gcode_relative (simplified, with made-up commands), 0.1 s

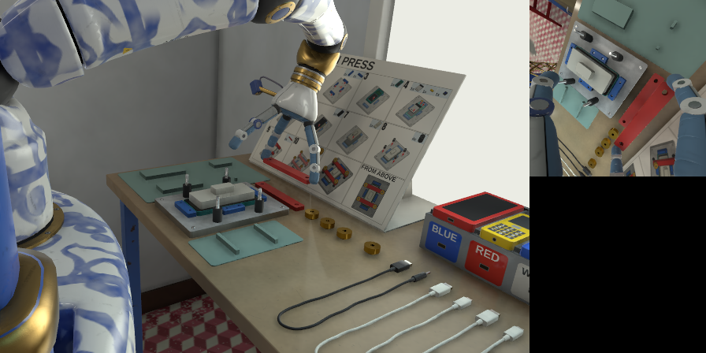R 345 -429 80, -10 41 -91, 23 -88 -42, 142, tips 0 -92 141, 72 41 145, -80 43 143. Base. Camera -441 -117 359, 88 -33 -35, -33 -94 6

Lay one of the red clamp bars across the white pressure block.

G91 G1 X-5.1 Y20.8 Z2.2 A0.0 B0.0 C0.0 S141.9
